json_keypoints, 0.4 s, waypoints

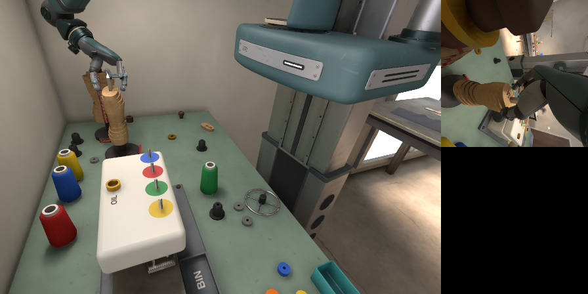R 380 -370 241, 14 57 -81, -97 22 -1, 34, tips 15 13 124, 16 80 126, 6 44 74. Base. Camera 444 358 478, -46 -70 -54, -86 51 7
{"arm": {"points": [363.8, -438.8, 338.2, 406.5, -376.1, 241.4, 353.9, -364.1, 241.0], "thumb": [15.4, 12.9, 124.5], "index": [15.7, 80.1, 125.7], "middle": [6.4, 43.7, 74.4]}, "base": [0.0, 0.0, 0.000]}

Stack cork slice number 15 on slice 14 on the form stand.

{"arm": {"points": [345.1, -426.0, 363.3, 396.0, -347.9, 283.9, 350.4, -350.4, 267.2], "thumb": [15.4, 18.9, 123.5], "index": [15.7, 74.9, 124.7], "middle": [6.4, 43.7, 73.3]}}
